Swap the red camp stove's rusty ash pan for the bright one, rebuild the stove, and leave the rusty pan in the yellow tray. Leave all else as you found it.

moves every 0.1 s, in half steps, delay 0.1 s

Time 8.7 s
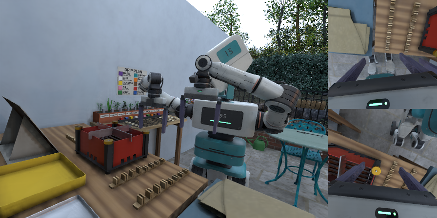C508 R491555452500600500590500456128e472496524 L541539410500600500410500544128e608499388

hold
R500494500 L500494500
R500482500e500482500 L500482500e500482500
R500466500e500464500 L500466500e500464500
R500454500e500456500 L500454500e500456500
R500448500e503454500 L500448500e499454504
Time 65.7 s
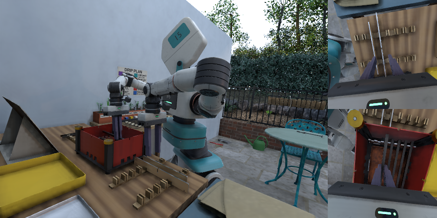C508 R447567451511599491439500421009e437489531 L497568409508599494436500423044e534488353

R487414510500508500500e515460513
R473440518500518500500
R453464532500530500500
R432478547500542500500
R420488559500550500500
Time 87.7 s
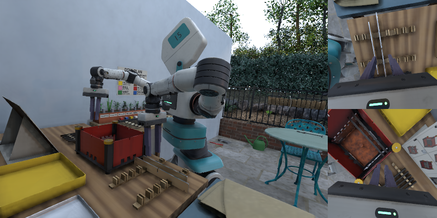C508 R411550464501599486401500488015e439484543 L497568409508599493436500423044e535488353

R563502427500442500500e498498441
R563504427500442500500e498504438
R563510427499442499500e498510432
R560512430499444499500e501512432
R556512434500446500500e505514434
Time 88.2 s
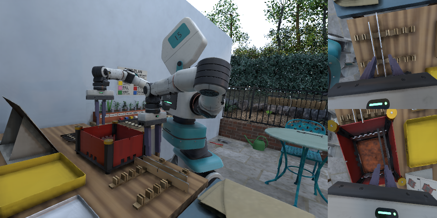C508 R428552444509599489422500438015e439485525 L497568409508599493436500423044e534488353

R546510447500458500500e508510445
R531508464499472499500
R516502482497486500500
R504500496
R499500501500500500500
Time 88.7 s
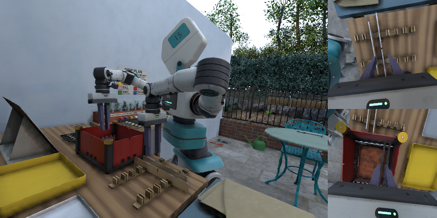C508 R436553436511599491439500421015e440487516 L497568409508599493436500423044e534488353

R499500501
hold
R500502500
R500518500
R500540500
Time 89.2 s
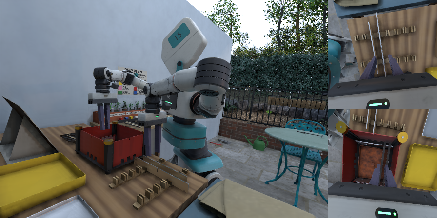C508 R436555436511599491439500421015e440488516 L497568409508599494436500423044e535488353

R500564500
R500578500
R500574500
R500562500
R500546500
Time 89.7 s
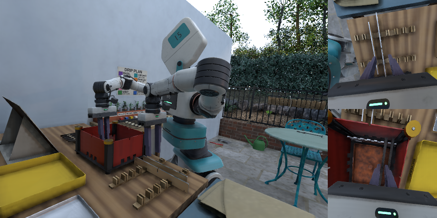C508 R436573436511599492439500421015e438496515 L497568409508599494436500423044e535488353

R500534500500500500484
R500516500
R500504500
hold
hold
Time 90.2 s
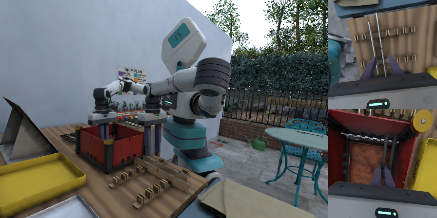C508 R436578436511599491439500421009e437499515 L497568409508599494436500423044e535488353

hold
R500496500
R500480500
R500458500
R500428500e510460504
R500406500
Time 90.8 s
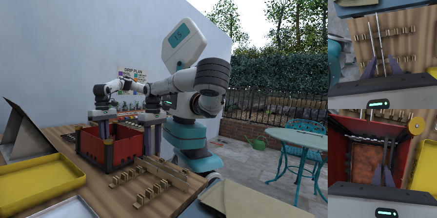C508 R436569436511599491438500421009e438494516 L497568409508599494436500423044e535488353

R499398501500502500500
R494408506500504500500
R487436515500512500500
R479464527500524500500
R466482542500538500500
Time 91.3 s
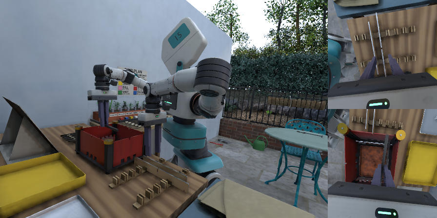C508 R433549439510599490431500428009e440485520 L497568409508599494436500423044e535488353

R454492556500548500500
R448498562500554500500e497486562
R446498564501556499500
R446498564501556499500
R447500566501558501500
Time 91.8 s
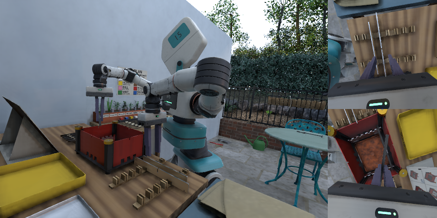C508 R419548456505599486404501471009e440482536 L497568409508600494436500423044e535488353

R447498566501558501500
R446498567500556500500
R444500566500556500500
R447502563503556500500e511494537
R453516557503550500500e508498528
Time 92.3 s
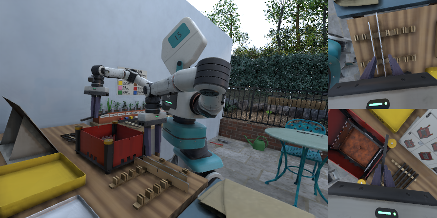C508 R404548474497599486403501525009e441482550 L497568409508599494436500423044e535488353

R460536551500542500500e503510528
R464570543500536500500e497524525
R470596538501532501500e491534520
R473606535501530501500e489538514
R477602531500526500500e489538508
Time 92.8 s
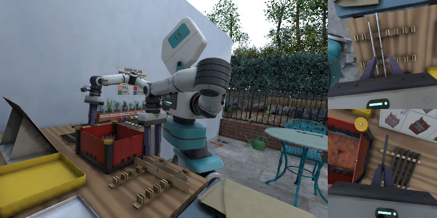C508 R395569486492599489418500557009e440489556 L497568409508600494436500423044e535488353

R484582521500518500500e490532501
R491558511e494522500
R497528503500502500500
hold
hold
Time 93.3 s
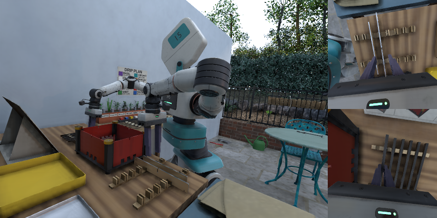C508 R392582489492599489423501564009e439494556 L497568409508599494436500423044e535488353

hold
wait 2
R500512500
R500526500
R499530501500502503500
R500524500
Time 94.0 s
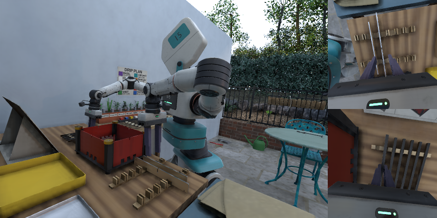C508 R392586489491599489423500564009e438496555 L497568409508599494436500423044e535488353

R501512501500500500500
hold
hold
R500500500500500500500
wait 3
R500500500500500500515
R500500500500500500506
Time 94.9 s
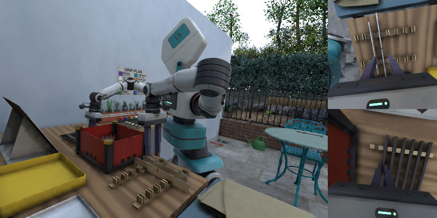C508 R392588489490599489423500564009e438496555 L497568409508599494436500423044e535488353

hold
hold
R500498500
R501480499
R506456494500498500500
